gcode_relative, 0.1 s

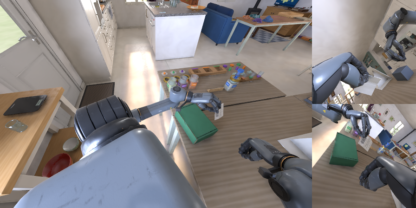R 472 -51 1007, 0 0 -100, 71 70 0, 0, tips 16 42 123, 24 53 125, 6 51 125, -13 51 121. L 531 154 1046, 46 -69 -57, -32 47 -83, 0, tips 16 -41 123, 24 -52 124, 6 -55 124, -13 -50 121. Base. Head 56 51. Camera 93 63 1487, 36 52 -77, 83 -56 0

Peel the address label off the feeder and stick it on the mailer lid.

M100 (base) -0.1 0.0 0.3
